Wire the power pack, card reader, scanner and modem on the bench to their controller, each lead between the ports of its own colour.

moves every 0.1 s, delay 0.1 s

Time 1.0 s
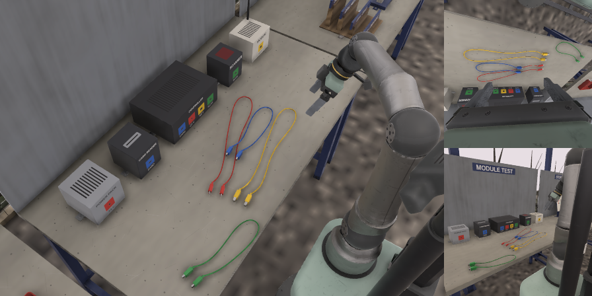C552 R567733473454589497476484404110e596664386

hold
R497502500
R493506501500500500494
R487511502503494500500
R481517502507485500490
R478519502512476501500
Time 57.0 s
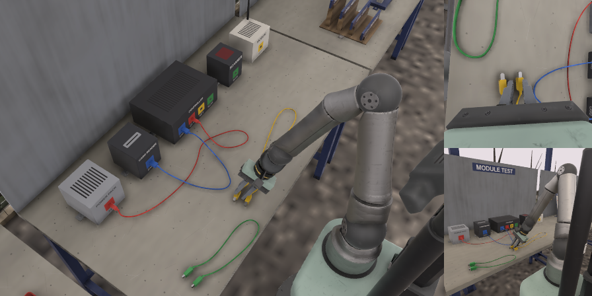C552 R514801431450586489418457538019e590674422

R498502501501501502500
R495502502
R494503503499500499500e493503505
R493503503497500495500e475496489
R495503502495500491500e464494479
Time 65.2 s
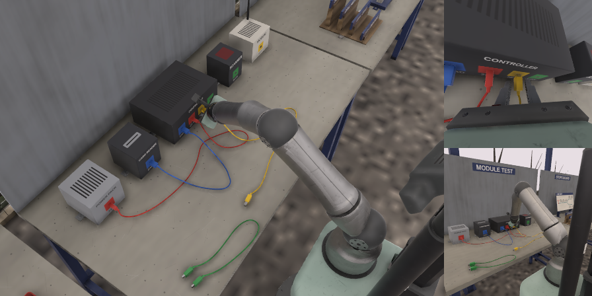C552 R484793518471566569543445571030e533697415

R500499500523495498500
R500499500514497498500
R500499500505500499500
hold
hold
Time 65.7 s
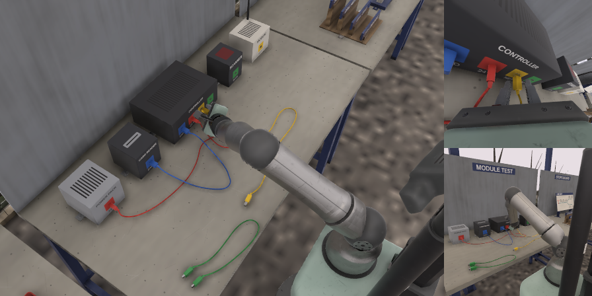C552 R484793518468547582538427556030e522705405

R500501500
R500501500500499501470
hold
R500500500500500500500
hold
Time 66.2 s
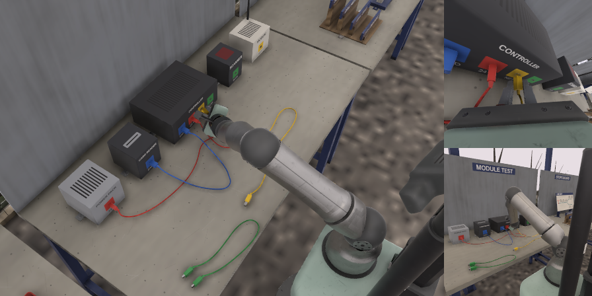C552 R484793518467547582538427557020e523704406

hold
hold
R502500498
R504500496500501501500
R507500494e503496499
R509500493e505493499
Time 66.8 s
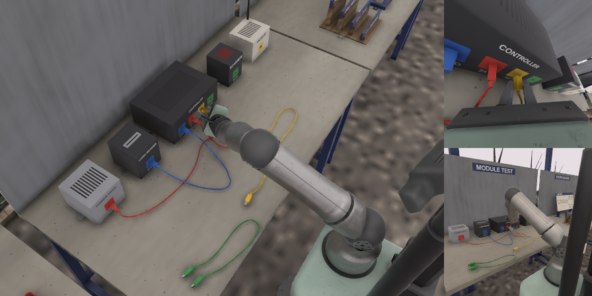C552 R485793517468546582539427556020e522704405

R511498493e506492499
R512496495e507491499
R521492499e514486504
R533489505e521481511
R542487517e528481521
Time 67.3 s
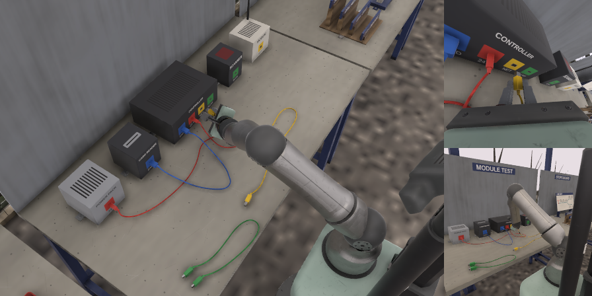C552 R490792515468546583539427556020e527699405

R546488529e532484530
R546490538e533489536
R545491543e533494537
R542493546e532500537
R539494547e531504537
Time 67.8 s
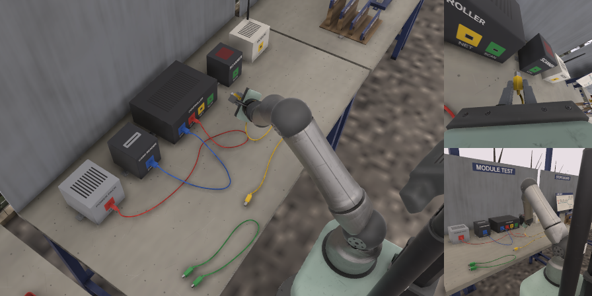C552 R516785532468547583539427556020e543692422

R537495549e531507537
R536497551e531511537
R534498552e533515537
R532499553
R530500554
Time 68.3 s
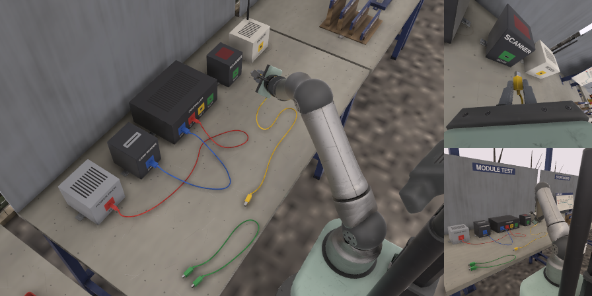C552 R535783560468547582539427556020e560697443

R527502554
R522505553
R517508551
R510507539
R503507525500499500500
